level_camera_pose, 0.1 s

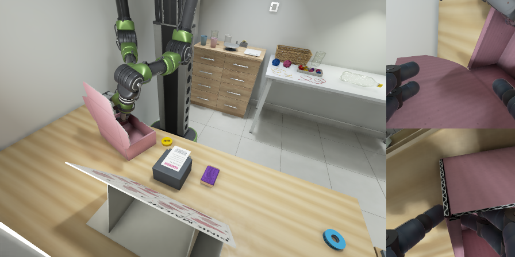R -339 571 737, -18 94 -31, 73 -9 -68, 12, tips 0 -13 144, 12 16 146, -12 16 146. L -339 450 641, -76 53 36, 48 85 -24, 78, tips 0 54 145, 12 -41 147, -12 -41 147. Base. Camera 619, 5 64 77, 100 -7 0
R415643434482594469573491432012t500500500i500500500m500500500 L415613410424553536548585476078t500500500i500500500m500500500 B500500500

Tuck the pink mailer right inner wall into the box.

R415643434483594469573491432028t500490501i500507500m500508500 L433617409433571522562570466073t500494500i500499500m500499500
